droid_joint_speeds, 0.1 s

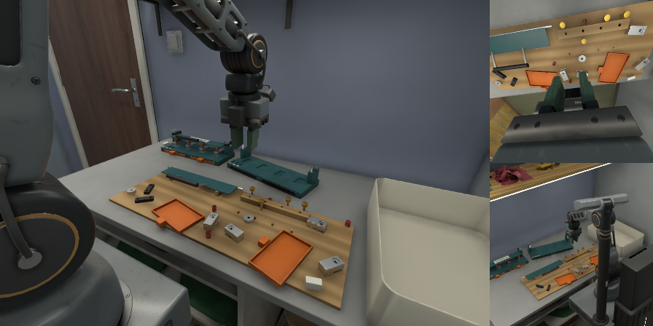R joints 10 6 113 1 56 -11, 448 -63 208, 7 1 -100, 1 -100 -1, 27. Torso joints 439. Base. Camera 11 -287 377, 81 42 -41, 46 -89 1

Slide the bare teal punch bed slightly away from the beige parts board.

[0.17, 0.54, -0.58, 0.06, -0.30, 0.03, 0.71, 0.000, 0.000, 0.000, 0.00]
